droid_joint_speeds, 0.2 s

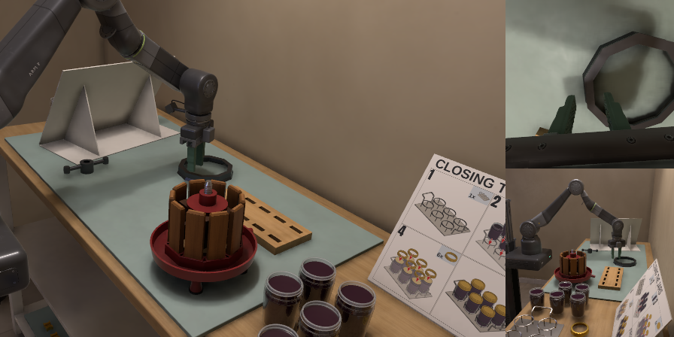R joints -10 56 66 0 57 -107, 671 47 63, 0 0 -100, 88 47 0, 38. Torso joints 520. Base. Camera -44 -929 600, 63 66 -40, 75 -66 10

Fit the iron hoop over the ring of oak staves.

[0.00, 0.03, 0.00, 0.00, -0.03, 0.00, 0.66, 0.000, 0.000, 0.000, 0.00]
